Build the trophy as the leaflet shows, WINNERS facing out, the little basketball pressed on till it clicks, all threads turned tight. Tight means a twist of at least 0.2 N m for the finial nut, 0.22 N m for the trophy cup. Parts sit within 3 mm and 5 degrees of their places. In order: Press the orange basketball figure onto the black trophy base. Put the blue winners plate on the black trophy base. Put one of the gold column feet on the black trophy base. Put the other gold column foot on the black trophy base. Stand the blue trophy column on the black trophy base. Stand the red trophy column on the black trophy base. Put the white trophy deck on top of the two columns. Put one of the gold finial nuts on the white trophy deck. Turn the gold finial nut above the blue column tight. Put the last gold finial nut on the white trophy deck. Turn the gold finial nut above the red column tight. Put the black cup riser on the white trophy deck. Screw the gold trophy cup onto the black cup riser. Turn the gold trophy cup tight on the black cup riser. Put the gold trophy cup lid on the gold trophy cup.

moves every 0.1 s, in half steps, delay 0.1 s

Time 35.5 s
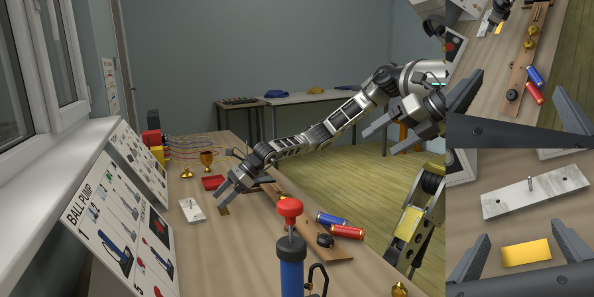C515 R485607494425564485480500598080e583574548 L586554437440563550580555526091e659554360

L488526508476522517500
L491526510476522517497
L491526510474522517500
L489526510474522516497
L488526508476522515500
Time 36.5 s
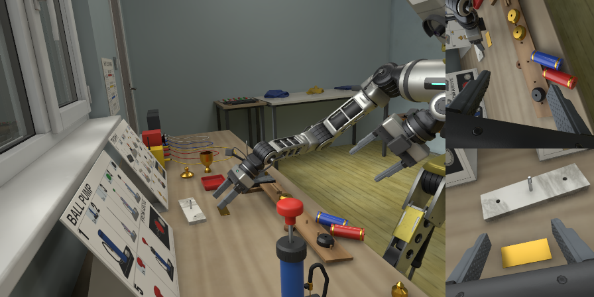C515 R485607494425564485480500598080e583574548 L580568442441567546558574467075e653556363

L490526508476524515500
L488528508476524515497
L488526508476522515500
L488526508476522515497
L491526510476524515500
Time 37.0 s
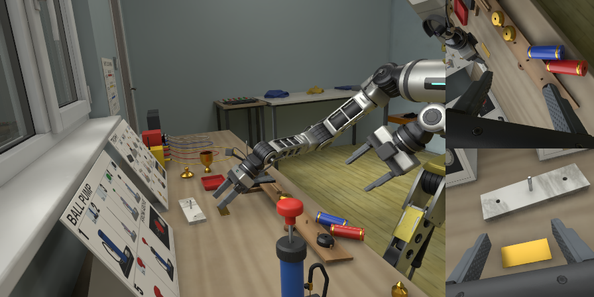C515 R485607494425564485480500598080e583574548 L577576445441568543535569437066e650556365

L491526510476524515497
L488526508476524515500
L489526510475526513496
L489526510475526513500
L490526508475524513497
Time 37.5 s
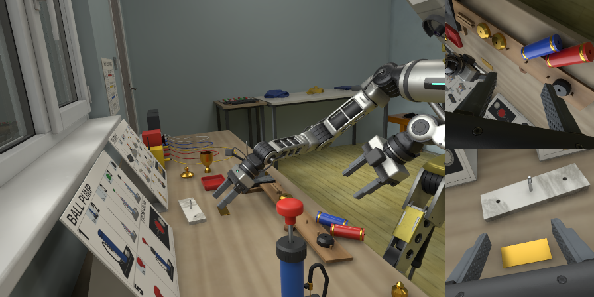C515 R485607494425564485480500598080e583574548 L574582448441570541511557418059e647556367

L491526510475526513500
L489526510475526513497
L488526508475526513500
L490526508474524511497
L491526510474524511500
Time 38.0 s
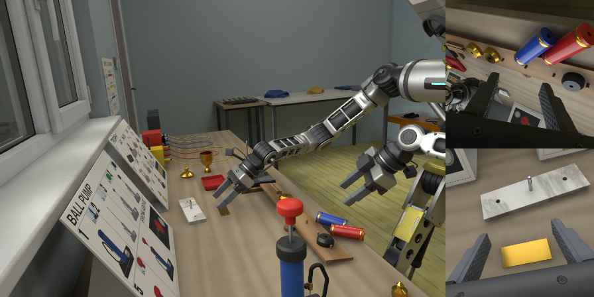C515 R485607494425564485480500598080e583574548 L571590450442572538481533408050e643555369

L489526510477526512497
L489526510477526512500
L490526508475524513497
L490524508477524512500
L492520507480520509500
